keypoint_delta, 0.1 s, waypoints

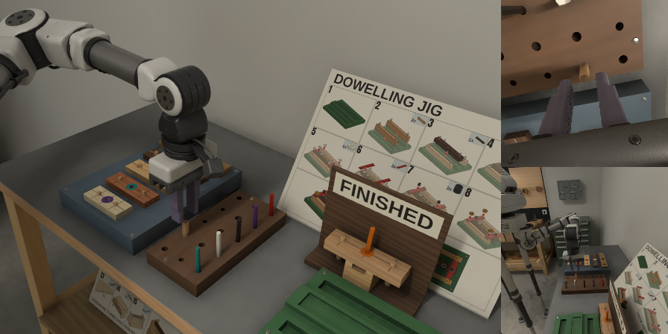R -86 517 657, -1 100 0, -63 0 -78, 25. Base. Camera 571, 3 54 84, 100 -5 0

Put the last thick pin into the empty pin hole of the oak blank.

R500506502498500498499500497 B500500500
